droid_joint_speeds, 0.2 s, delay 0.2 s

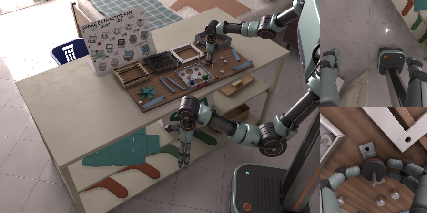R joints 21 29 51 28 -76 74, 483 -503 17, 0 0 -100, -4 -100 0, 47, tips 0 -33 129, 12 32 131, -12 31 131. L joints 21 14 94 14 -115 91, 512 317 193, 0 0 -100, 0 -100 0, 126, tips 0 75 145, 12 -74 147, -12 -74 147. Torso joints 853. Base. Camera 442 1077 1214, 15 -68 -71, -98 -20 -2

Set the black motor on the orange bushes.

[0.00, 0.00, 0.00, 0.00, 0.00, 0.00, 0.71, 0.000, 0.012, 0.000, 0.000, -0.013, 0.003, 0.000, -0.013, 0.003, 0.00, 0.00, 0.00, 0.00, 0.00, 0.00, 0.00, 0.000, 0.000, 0.000, 0.000, 0.000, 0.000, 0.000, 0.000, 0.000, 0.000, 0.000, 0.000, 0.00]
